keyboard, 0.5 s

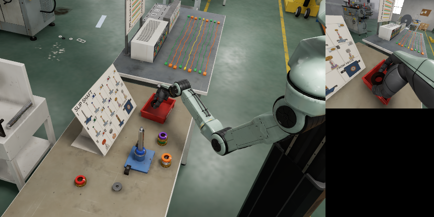R 47 1035 1224, -43 90 -2, 1 3 100, 30, tips 19 23 149, 20 89 150, 8 54 75, -14 52 68. Base. Camera 1967, 5 66 75, 100 -8 0

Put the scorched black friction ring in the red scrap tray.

> d12 f40 w59 i1 e6 l3 x16
